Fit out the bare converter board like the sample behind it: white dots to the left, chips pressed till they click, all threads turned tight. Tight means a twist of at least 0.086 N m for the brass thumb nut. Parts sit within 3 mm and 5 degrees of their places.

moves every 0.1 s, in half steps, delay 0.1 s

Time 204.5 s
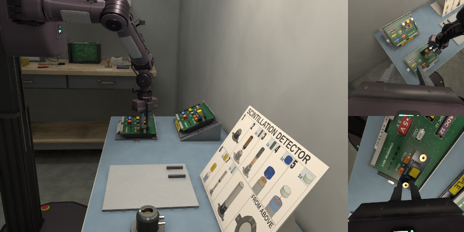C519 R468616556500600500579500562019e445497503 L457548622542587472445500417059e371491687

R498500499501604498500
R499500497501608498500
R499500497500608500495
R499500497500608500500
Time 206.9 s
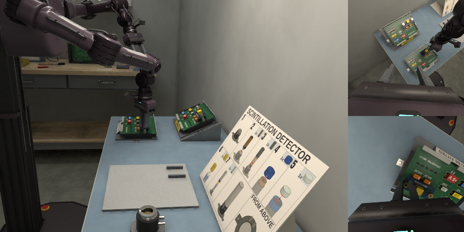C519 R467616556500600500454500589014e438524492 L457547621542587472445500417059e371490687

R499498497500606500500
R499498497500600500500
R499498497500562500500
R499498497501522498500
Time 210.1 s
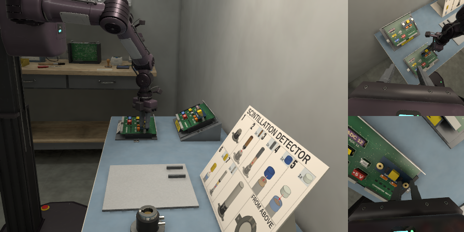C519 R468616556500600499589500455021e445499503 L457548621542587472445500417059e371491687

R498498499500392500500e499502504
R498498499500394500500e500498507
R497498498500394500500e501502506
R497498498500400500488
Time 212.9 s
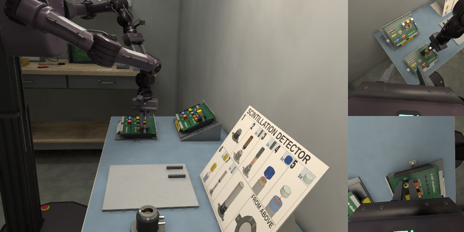C519 R467616556499600500404499528014e438524492 L457547621542587472445500417059e371490687

R499498497500608500500e499502504
R499498497500606500500e501500506
R499498497500606500500
R499498497500606500500
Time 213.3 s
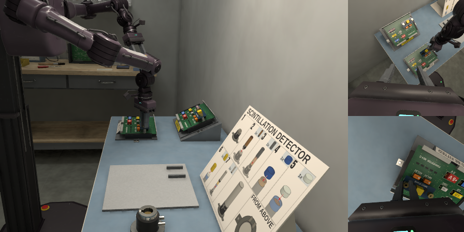C519 R467616556500600500455499589014e437525492 L457548621542587472445500417059e371490687

R499498497500608500500
R499498497500600500500e492516504
R499498497500562500500
hold
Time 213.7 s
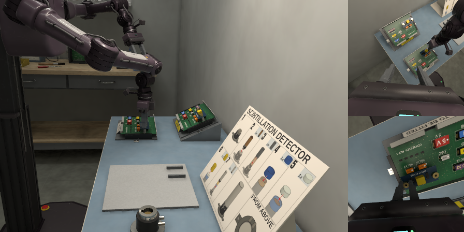C519 R467616556500600500528500596014e435529492 L457547621542587472445500417059e371490687

hold
R499498497498500499500
hold
hold
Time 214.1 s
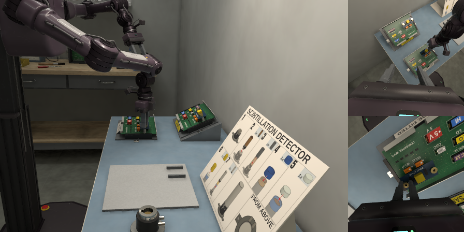C519 R467616556500600500532500595014e435529492 L457547621542587472445500417059e371490687

R499498497501498498510
R499500497501488498507
R499500497500452500500
R499500497498412499500
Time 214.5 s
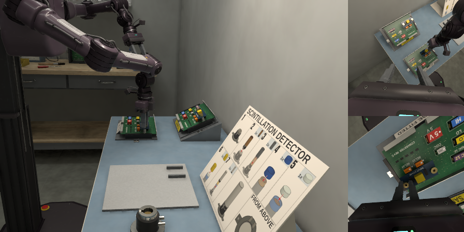C519 R467616556500600500525500597018e436529492 L457547621542587472445500417059e371490687

R497498501500394500500
R497498501500392500500e514472507
R497498501500392500500
R497498498500392500500
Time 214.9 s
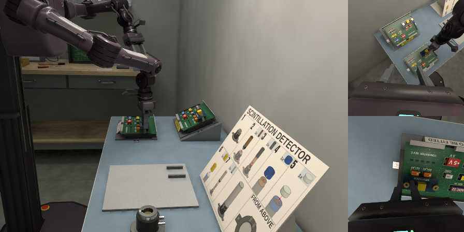C519 R468617556500600500449500586021e439523492 L457548621542587472445500417059e371490687

R497498498500394500500
R497498498500394500500
R498498499500392500500e512470511
R499498497500392500500
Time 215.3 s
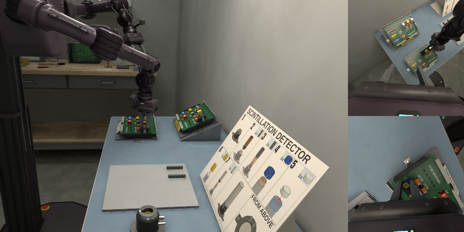C519 R467617556500600500402500521021e441518494 L457547621542587472445500417059e371491687

R499498497500394500500
R497498498500394500500
R497498498500394500500e509470516
R498498499500394500500
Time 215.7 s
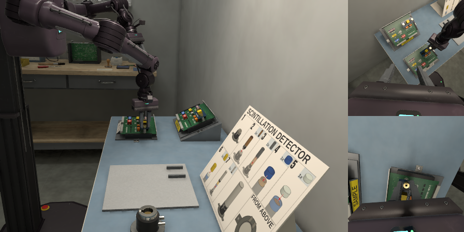C519 R467616556500600499418499443021e443512496 L457547621542587472445500417059e371490687

R498498499500392500500
R497498498500392500500
R497498498500394500500e505468518
R499498497500394500500
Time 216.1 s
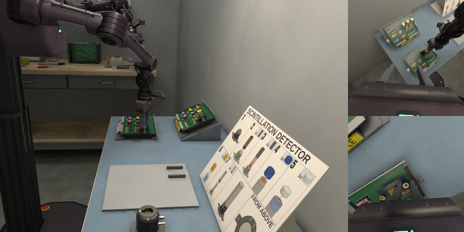C519 R467616556500600499486499401021e444505499 L457547621542587472445500417059e371490687

R499498497500394500500
R498500499500394500500
R498498499502394501500e502480516
R498498499502392501500e500490507
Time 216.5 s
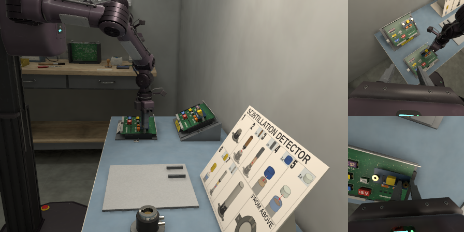C519 R467617556500600499562500422021e445499503 L457548621542587472445500417059e371490687

R499498497500392500500e499500504
R498498496500394500500e499500504
R497500498500394500500e499502504
R497500498500392500500e501506506
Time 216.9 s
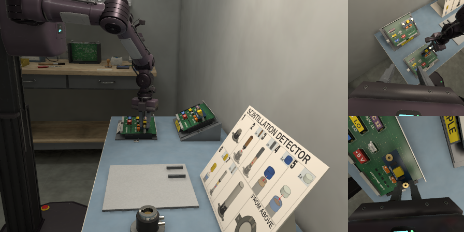C519 R468616556500600500600500492021e445498503 L457547621542587472445500417059e371490687

R498498499500394500500e499500504
R498496499500402500488e499498504
R498498499500440500500
R499500497500488500500
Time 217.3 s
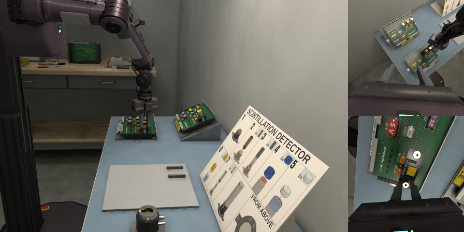C519 R467616556500600500579500562021e445498503 L457548621542587472445500417059e371491687

R499500497501544498500
R498500499501586498500
R498498499500604500500
R498498499500608500500
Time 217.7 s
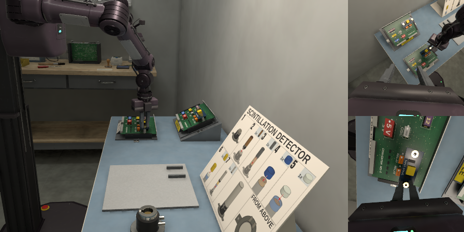C519 R467616556500600499597500526014e445503500 L457547621542587472445500417059e371491687

R498498499501608498500
R498498499501608498500
R498498499501608498500
R501498498501608498500
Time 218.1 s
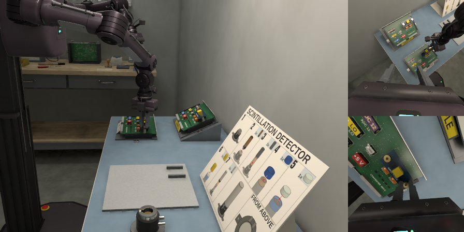C519 R467616556500600499584500446014e443510496 L457547621542587472445500417059e371491687

R501498498501606498500
R501498498501606498500
R501498498501608498500
R501498498501608498500
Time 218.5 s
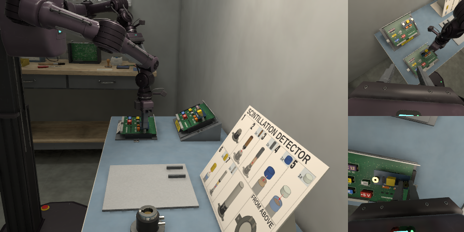C519 R467616556499600499518499402014e441517494 L457547621542587472445500417059e371491687

R499498497501608498500
R499498497501608498500
R499498497500608500500
R499498497500608500500e492518502
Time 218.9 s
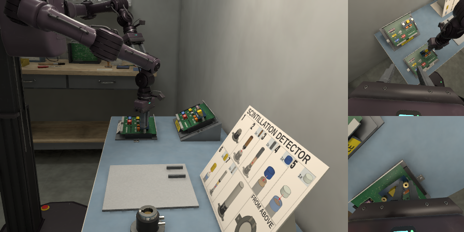C519 R467616556500600500440500420014e439523492 L457548621542587472445500417059e371491687

R501498496500606500500
R501498496500606500500e498504503
R501498496500608500500e502494504
R499498497500608500500e501498503
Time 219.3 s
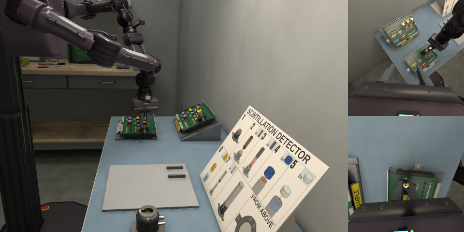C519 R467616556499600500401499489014e438524492 L457547621542587472445500417059e371490687

R499498497500606500500e501500506
R498498496498606499500e499500504
R498498496500608500500e502496504
R498498496500608500500
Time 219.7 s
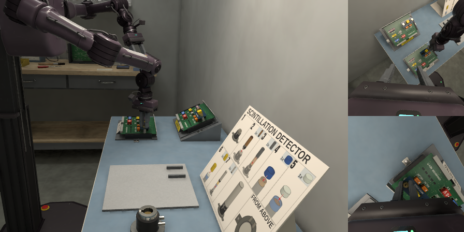C519 R467617556500600500425500566014e438525492 L457547621542587472444500417059e371490687

R498498496500606500500e501500506
R498498496500606500500
R498498496500608500500e495512504
R498498496500600500500
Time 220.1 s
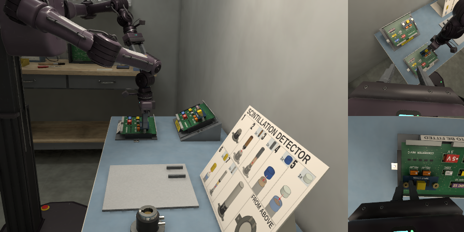C519 R467617556500600500497500600014e437527492 L457548621542587472445500417059e371490687

R498498496500562500500
hold
hold
hold
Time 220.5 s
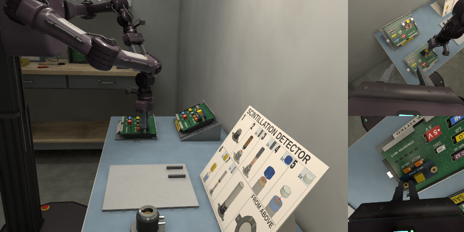C519 R467617556500600500534500594014e436528492 L457547621542587472445500417059e371490687

R498498499500498500510
R498498499500490500507
R497498498500452500500
R497500498500412500500
R498500496500394500500e514474507
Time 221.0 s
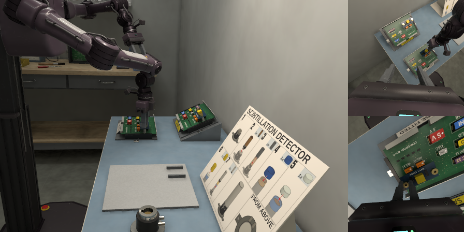C519 R467617556500600500510500600015e437526492 L457547621542587472444500417059e371490687

R498498499500392500500
R498496499500394500500
R498498499500392500500
R497498498500392500500e512472511
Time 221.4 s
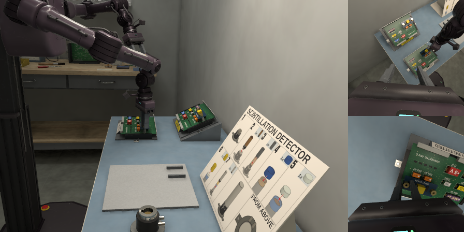C519 R467617556500600500434500575021e440521493 L457548621542587472445500417059e371490687

R498498499500392500500
R499498497500394500500
R497498498500394500500
R497498498500392500500e510468514
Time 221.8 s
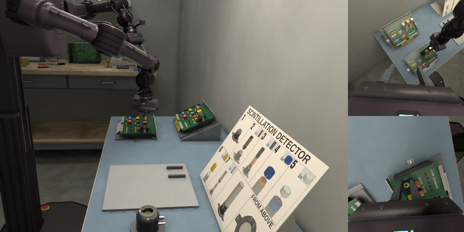C519 R468617556500600500400500503021e442515494 L457548621542587472445500417059e371490687

R498498499500392500500
R498498499500392500500
R497500498500392500500
R499498497500392500500
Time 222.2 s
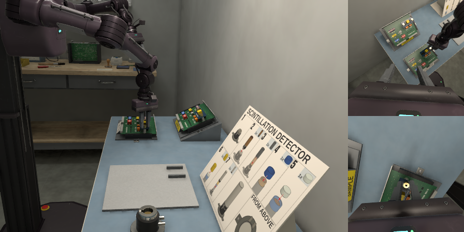C519 R467617556500600499431499428021e444508497 L457548621542587472445500417059e371490687

R499498497500394500500e506466521
R498498499500394500500
R497498498500392500500
R497498498500392500500
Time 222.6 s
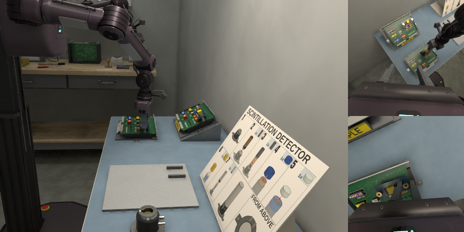C519 R467617556500600499505499400021e445501501 L457547621542587472445500417059e371490687

R499498497500392500500e502486516
R499498497500394500500e499498504
R497500498502394501500e501502503
R497500498502392501500e501500506
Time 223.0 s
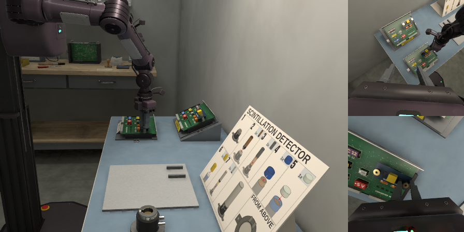C519 R467616556500600500577500436021e445499503 L457547621542587472445500417059e371490687

R498498496500392500500e501502506
R498496499500392500500e499500504
R498498499500392500500e499504502
R498500499500394500500e498510499
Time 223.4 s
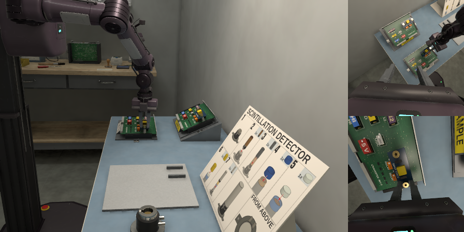C519 R467617556500600500599500513021e445498503 L457547621542587472444500417059e371490687

R499500497500400500488
R498500496500438500500e500498507
R498498499501488498479
R498498499500540500500
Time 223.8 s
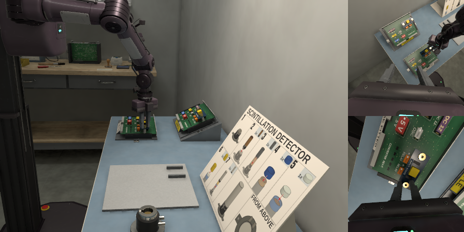C519 R467617556500600500576500565021e445499503 L457548621542587472445500417059e371491687

R497498498500580500500
R499498497501596498500
R499498497500598500500
R499498497500600500500
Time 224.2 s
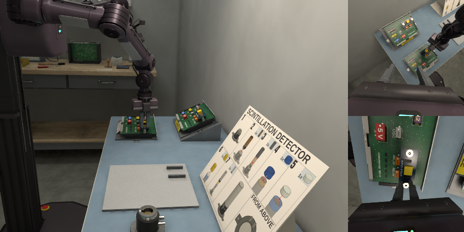C519 R467617556500600500599500512014e444504499 L457548621542587472445500417059e371490687

R499498497501600498500
R499498497501598498500
R499498497501598498500
R499498497501598498500
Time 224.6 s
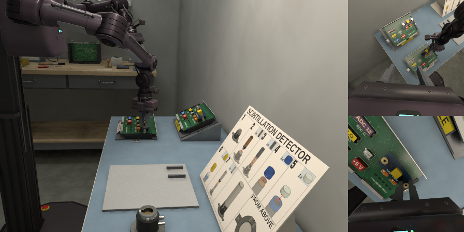C519 R467617556500600500580500440014e443511496 L457547621542587472445500417059e371490687

R499498497500598500500
R499498497500598500500
R499498497501598498500
R499498497501598498500e494518498
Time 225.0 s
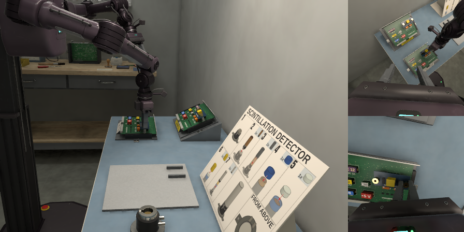C519 R467617556500600500518500402014e441517494 L457547621542587472445500417059e371490687

R499498497500598500500
R499498497500598500500
R499498497500598500500
R499498497500598500500
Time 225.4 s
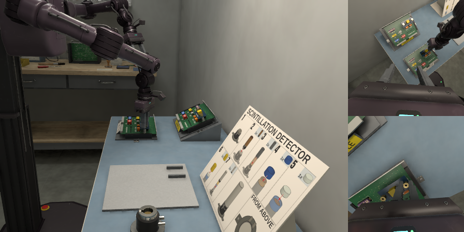C519 R467617556500600500446500416014e439522493 L457547621542587472445500417059e371490687

R499498497500600500500
R499498497500600500500e496510502
R499498497500592500500e501500503
R499498497500558500500
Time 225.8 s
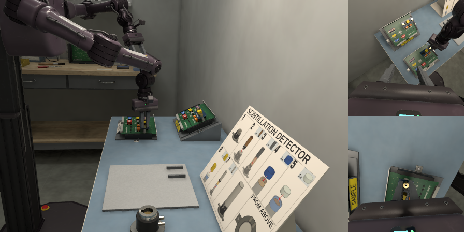C519 R467617556499600500403499474014e438525492 L457548621542587472445500417059e371491687

R499498497500522500500
hold
hold
R499498497500532500500
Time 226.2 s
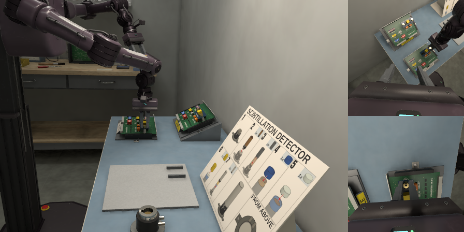C519 R467617556499600500400499491014e438525492 L457547621542587472445500417059e371490687

R499498497500556500500e502494504
R499498497501540498500
hold
R500498500500504500500
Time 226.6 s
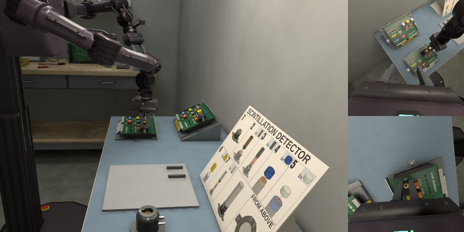C519 R467617555500600500401500516014e438525492 L457547621542587472444500417059e371490687

hold
hold
R500498500500502500510
R500498500500500500507
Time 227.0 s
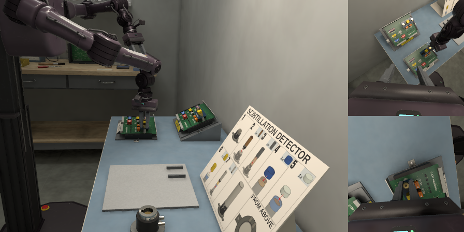C519 R467617555499600500402499518014e438525492 L457547621542587472445500417059e371490687

R500498500501500498500
hold
R496500499500492500500
R496498499500456500500
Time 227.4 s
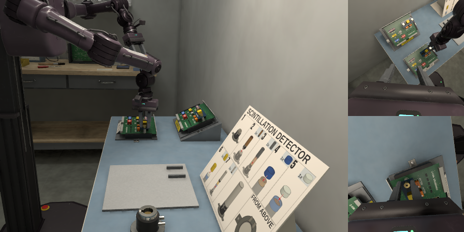C519 R468617556500600500401500516024e438524492 L457548621542587472445500417059e371490687

R496498499500418500500
R497498498500400500500e512474511
R498498499500398500500
R499498497500398500500
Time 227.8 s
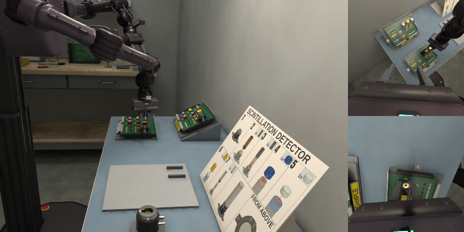C519 R467617556500600500414500449021e440519493 L457547621542587472445500417059e371490687

R498498496500398500500
R498498496500398500500e511470512
R498498499500398500500
R498498499501398498500
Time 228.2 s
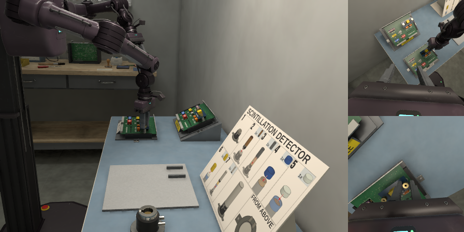C519 R467617556499600499476499403021e442513495 L457548621542587472445500417059e371490687

R498498499501398498500
R498498496500398500500
R497498498500398500500
R498498499500398500500e508468524
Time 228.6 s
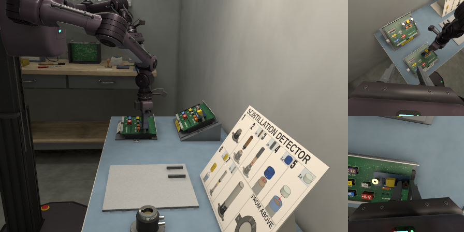C519 R467617556500600500551500414021e444508497 L457547621542587472445500417059e371490687

R498498499500398500500
R499498497500398500500
R498498499500404500500
R499490497500440500500
